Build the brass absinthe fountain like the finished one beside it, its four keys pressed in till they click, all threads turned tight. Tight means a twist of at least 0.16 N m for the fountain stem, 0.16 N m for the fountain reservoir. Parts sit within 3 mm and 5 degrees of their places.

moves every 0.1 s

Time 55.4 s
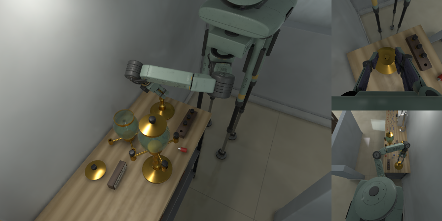C549 R489692441542583535564500423043e552649406

R500499500499456501500e541513487
R500500500500450501500e551517487
R500500499501448500500e556520490
R501499500501447500500e559517496
R501500500500446500500e560511503
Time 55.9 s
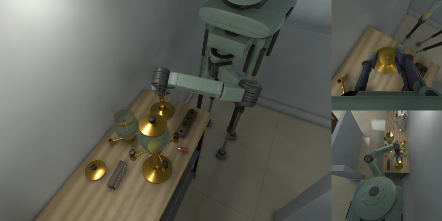C549 R489692441492584554599500515046e580657401

R500500500500448500500e557500511
R500500500500452500500e549497514
R500500499500462500500e537495514
R500500499501474500483e523497510
R500500500501495500500
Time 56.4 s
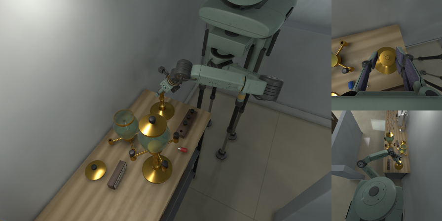C549 R489692441460584536567500575044e602655408

R500500500500514500500
R499500500500527500500
R499501499500533500500
R499501500500535500500
R499501500500536500493
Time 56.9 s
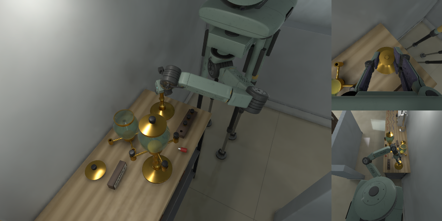C549 R490692441484584552595499530035e588665400

R499501500500536500500
R499501500500536501500
R499501500500536501500e458502498
R499501500500535500500e465488503
R499500500499526500504e474481506
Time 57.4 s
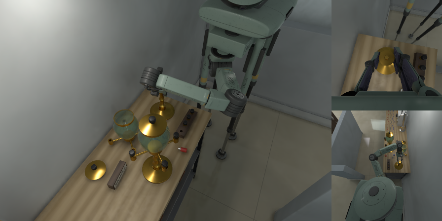C549 R489692441518583552595500468035e566667398

R499500500499517500500e485486505
R500500500500513500500e489489504
R500500500500513500500
R500500500500512500500
R499500500500514500500e486498503
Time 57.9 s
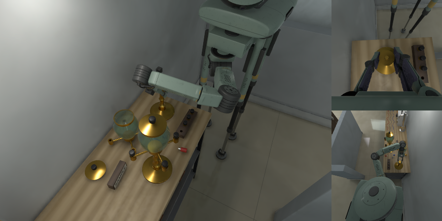C549 R489692441529584546585500447035e559663399

R499500500500522500500e482488507
R499500500500529500500e477478512
R500500501500529500500e480471515
R500500500499524501500e486470516
R499500500500514501500
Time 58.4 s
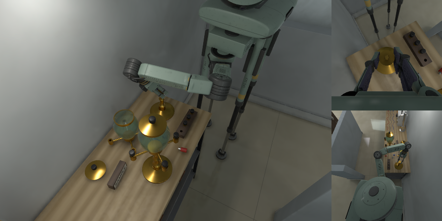C549 R489692441546584530555500416035e550652406

R500500500500505500500e497493504
hold
hold
R500500500499491500511
R500500500499479500500
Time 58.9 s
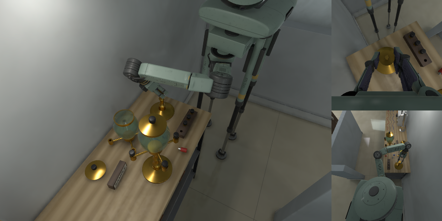C549 R489692441544584532559500419037e550650406

R500500500500465500500e530500494
R500500500500455500500e542507490
R500500500500450500500e550516488
R500500500500447500500e556522489
R500499500501447500500e559520494
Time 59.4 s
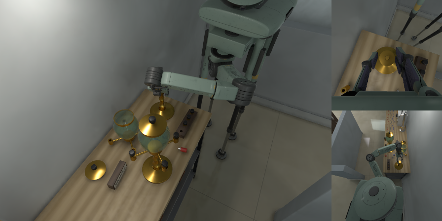C549 R489692441503584554600500495046e573655402

R500499500501447500500e559512502
R500500500500449500500e558500511
R501500499500452500500e551499514
R501499499500460500500e539494515
R500500500500474501483e523496510
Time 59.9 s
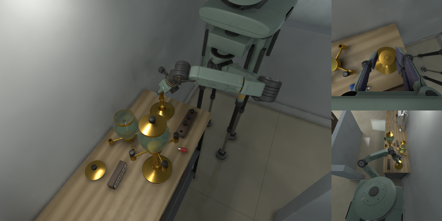C549 R489692441461584538570500571046e601656407

R499500500500495500500
R500500500501514500500
R500501500501527500500
R500501500500533500500
R499501501499535500500
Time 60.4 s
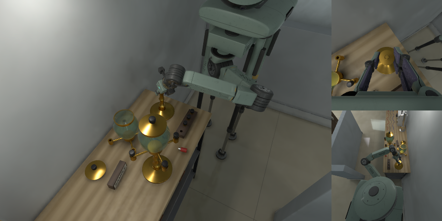C549 R489692441477584550591500542035e593664401

R499501501500536500500
R499501500500535500500
R500501500500534500500
R500501501499526500500
R500501500499518500500e479500500
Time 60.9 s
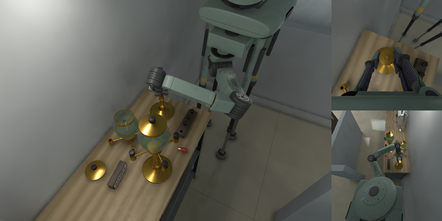C549 R489692441507584554599500488035e571670397

R500500500500513500500
R500500500500512500500e487494502
R500500500500512500500e489489503
R500500500500513500500e488486504
R499500500500522500500e481483506
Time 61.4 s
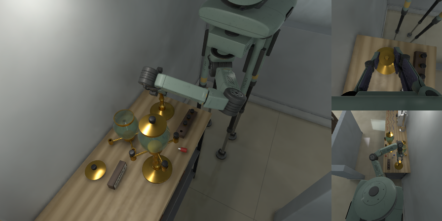C549 R489692441520584551593500464035e565666398

R499500500500531501500e471486507
R500500501499535500500e468484510
R500500500499534500504e472478513
R500500500500531500500e479472515
R500500500500524500500e486470516
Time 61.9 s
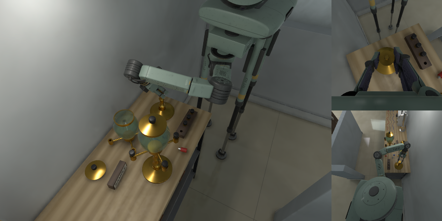C549 R489692441545583531557500418035e550655404

R499500500500513501500e494481510
R500500500500505501500
hold
hold
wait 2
R500500500500490500511
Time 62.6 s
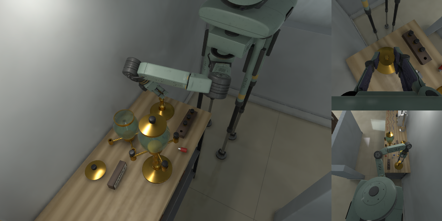C549 R489692441547584528551500414034e549650406

R500500500500478500500e517494499
R500500500500466500500e529499494
R500500500500456500500e540507490
R500500500500450500500e550516488
R500500500500447500500e556523489
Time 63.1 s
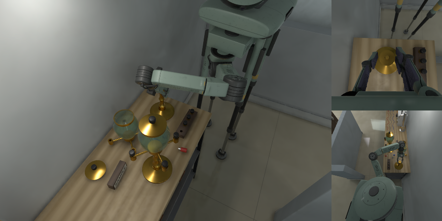C549 R489692441519584551594500466046e567652403

R500500500500448500500e558520494
R500500499501447500500e560512502
R500499500501447501500e559501511
R500499500500451500500e551498514
R501500500500460500500e538494515
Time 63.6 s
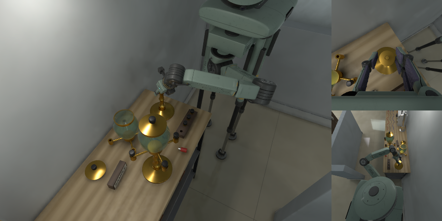C549 R489692441469584544581500558046e597657405

R500500500500474500483e523496510
R500500500500495500500
R500500500501515500500
R499501499501527500500
R500501500500533500500
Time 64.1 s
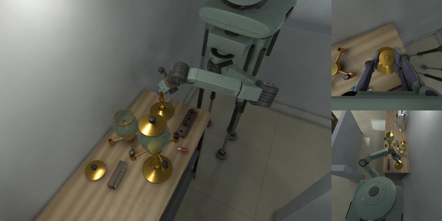C549 R489692441468584545581500558035e596662403

R500501500499534500500
R499501500500535500493
R499501500500536500500
R499501500499535500500
R500501500499536500500e457502498
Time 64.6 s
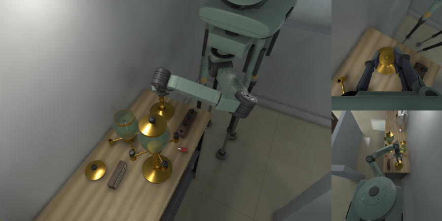C549 R489692441501584555600500498035e574670397

R499501500500536500500e462486504
R500500501500536500500e467474509
R499500500499536500500e468474511
R499500500499536500500e469482510
R500500500500535500500e470481512
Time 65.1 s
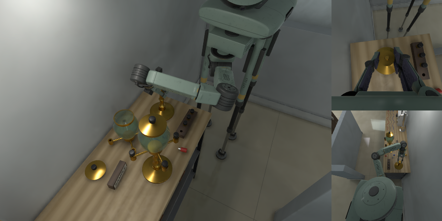C549 R489692441535584542577500437035e555660401

R499500500500530501500e479474514
R500500501500524501500e486470516
R500499501500515500500
R499499500
hold
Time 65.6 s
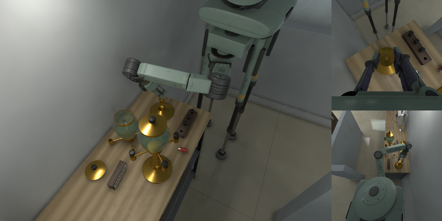C549 R489692441547583528551500414035e549651406

hold
R499500500499490500511e508495500
R499500500499478500500
R500500500500466501500e531499494
R500500499500455501500e543507490
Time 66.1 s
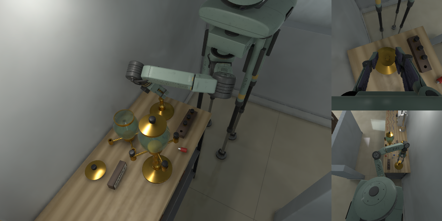C549 R489692441537584540574500433046e556650405

R501500499500449500500e552517487
R501499500500448500500e555522489
R500499500501447500500e558519495
R500500500501446500500e560512502
R500500500500448500500e558501510
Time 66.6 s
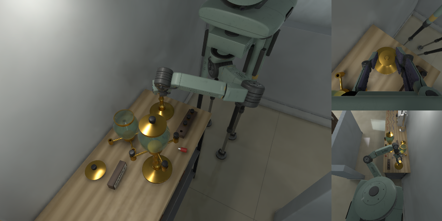C549 R489692441487584553597499525046e586658402

R500500500500452500500e550498514
R501500500500461501500e539495515
R501499499500474501483e524497510
R500499499500495500500
R499501500501514500500
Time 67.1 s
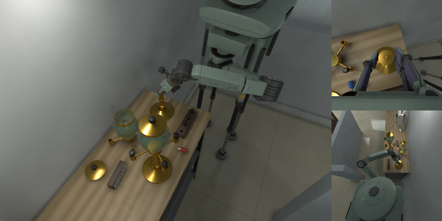C549 R489692441459584536567501574042e602657407

R499501500501527500500
R500501501500534499500
R500501500499535499500
R500501501500535500493
R500501501500536500500
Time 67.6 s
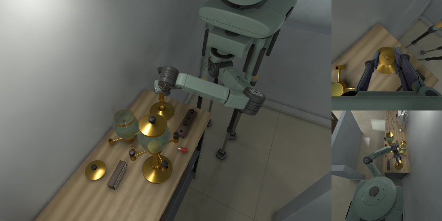C549 R489692441487584553597500523035e583667398

R500501500500535500500
R500501500500535500500e458501499
R500501500500535500500e465486504
R500501500499535500500e469476508
R500500500499535500500e468473511
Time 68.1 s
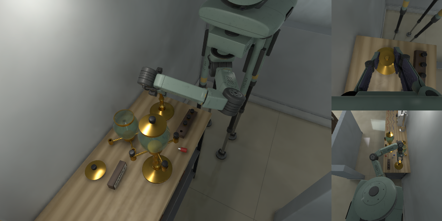C549 R489692441519583552594500465035e562665399

R500500500499536500500e468480511
R500500500500535500500e471483511
R499500500500529501500e479475514
R499500500500524501500e486470516
R500500500500514500504
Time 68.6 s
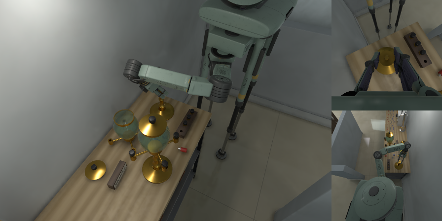C549 R489692441546584530555500416035e549652406

R499500500500505500500
R499500500
Re501496502
hold
hold
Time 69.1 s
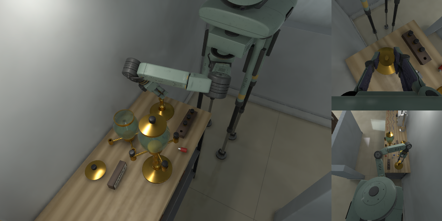C549 R489692441547584528551500414034e549650407

hold
R499499500500490501511
R499499500500479501500
R499498499500471500500
R499498499500468500500e528504493
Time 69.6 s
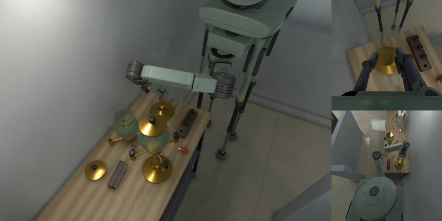C549 R489692441538584539571500430046e555649406

R500499499500469500500
R500500500500475500477e525507493
R500500500500486500500
hold
R500500500500499500500
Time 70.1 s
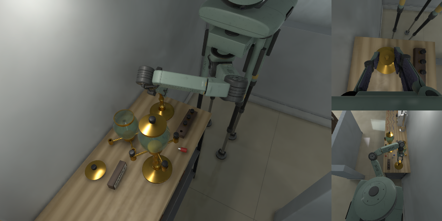C549 R489692440522584550592500460035e565651403

hold
hold
hold
R499500500500501500500
R499500500500503500500
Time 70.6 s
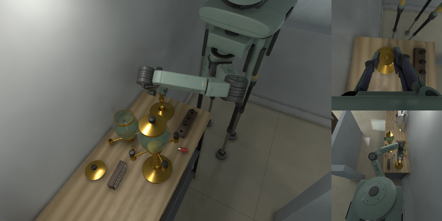C549 R489692440522584550592500460034e565651403

R499501501500505500500
R500501501500507500500
R500501500500507500500
R500500500500499500500
hold
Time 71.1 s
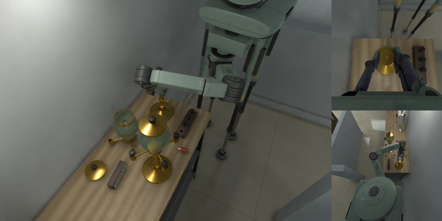C549 R489692440525584548589500455035e563652403

hold
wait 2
R500501500500502500500
R500502501500505500500
R500502500500510500500
R500502500500512500500
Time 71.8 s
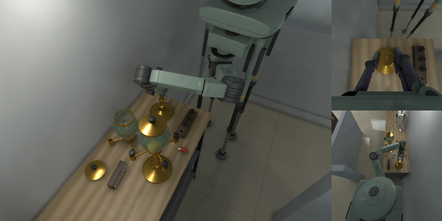C549 R489692440527584547587499451035e561653403

R500502500500509500500
hold
hold
R500502501500507500500
R500502501500512500500
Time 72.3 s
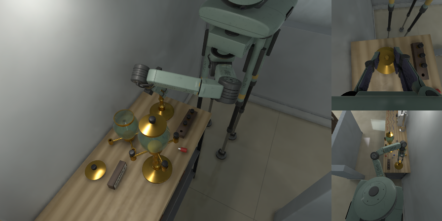C549 R489692440530584545583500444034e558654403

R500501500500509500500
R500501500
hold
hold
R500501500500508500500e494498502
R500501500500512500500
